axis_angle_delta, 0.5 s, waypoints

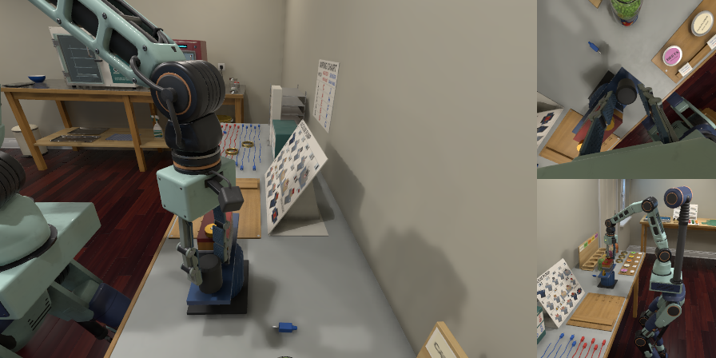R 441 -85 186, -1 0 -100, -59 -81 0, 49. Base. Camera 520 -401 514, 6 88 -47, 100 -5 3

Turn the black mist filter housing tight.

rotation: 0.00 0.00 1.00 2.0; gripper: 3.2
base: 0.0 0.0 0.0
